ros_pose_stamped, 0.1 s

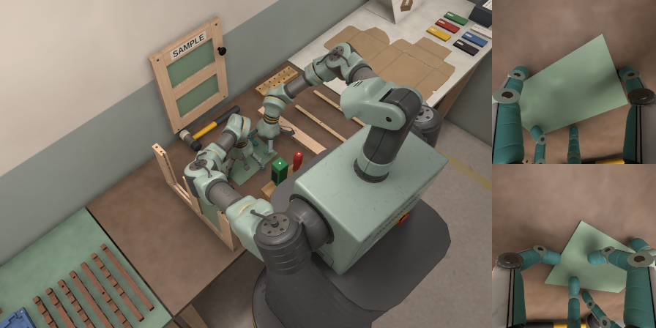R 513 -146 7, -2 26 -97, -7 96 26, 44, tips 0 -30 132, 26 15 132, -26 15 132. L 503 -33 16, 0 -4 -100, -8 100 -4, 142, tips 0 82 147, 71 -41 147, -71 -41 147. Base. Camera -126 426 1233, 43 -32 -84, -64 -77 -3
right_pose: {position: {x: 0.5125, y: -0.1463, z: 0.0074}, orientation: {x: 0.038, y: -0.991, z: -0.129, w: 0.004}}
right_gripper: {position: 0.0440}
right_thumb: {thumb_x: 0.0000, thumb_y: -0.0301, thumb_z: 0.1322}
right_index: {index_x: 0.0259, index_y: 0.0152, index_z: 0.1321}
right_middle: {middle_x: -0.0259, middle_y: 0.0149, middle_z: 0.1323}
left_pose: {position: {x: 0.5035, y: -0.0327, z: 0.0157}, orientation: {x: 0.041, y: -0.999, z: 0.018, w: 0.000}}
left_gripper: {position: 0.1421}
left_thumb: {thumb_x: 0.0000, thumb_y: 0.0823, thumb_z: 0.1467}
left_index: {index_x: 0.0711, index_y: -0.0412, index_z: 0.1467}
left_middle: {middle_x: -0.0708, middle_y: -0.0412, middle_z: 0.1469}
base: {forward: 0.0000, left: 0.0000, turn_left: 0.000}

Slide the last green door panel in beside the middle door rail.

right_pose: {position: {x: 0.5122, y: -0.1379, z: 0.0157}, orientation: {x: 0.038, y: -0.991, z: -0.129, w: 0.004}}
right_thumb: {thumb_x: 0.0000, thumb_y: -0.0299, thumb_z: 0.1322}
right_index: {index_x: 0.0262, index_y: 0.0153, index_z: 0.1322}
right_middle: {middle_x: -0.0254, middle_y: 0.0146, middle_z: 0.1319}
left_pose: {position: {x: 0.5037, y: -0.0325, z: 0.0150}, orientation: {x: 0.041, y: -0.999, z: 0.019, w: 0.000}}
left_thumb: {thumb_x: 0.0000, thumb_y: 0.0822, thumb_z: 0.1468}
left_index: {index_x: 0.0712, index_y: -0.0414, index_z: 0.1468}
left_middle: {middle_x: -0.0709, middle_y: -0.0408, middle_z: 0.1465}
base: {forward: 0.0000, left: -0.0001, turn_left: 0.000}
